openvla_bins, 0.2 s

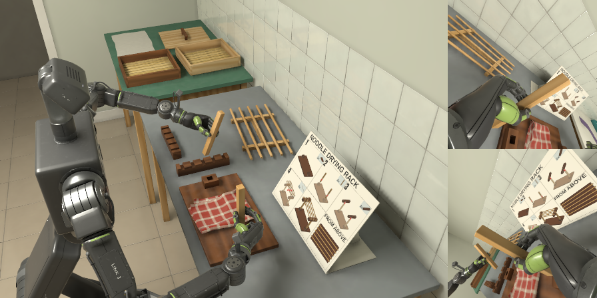R 59 206 1398, -35 -54 76, 94 -20 29, 19, tips 15 28 124, 24 61 126, 6 63 126, -10 42 58, -21 41 53. L -45 -63 1743, 55 66 -51, -77 18 -61, 19, tips 15 -28 125, 24 -62 125, 6 -62 125, -10 -42 59, -21 -41 53. Base. Camera 1166, -3 -81 -59

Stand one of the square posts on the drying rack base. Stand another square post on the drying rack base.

128 128 128 128 128 128 9 128 128 128 128 128 128 128 128 128 128 128 128 128 128 128 124 140 111 121 153 122 8 128 128 128 128 128 128 128 128 128 128 128 128 128 128 128 128 128 128
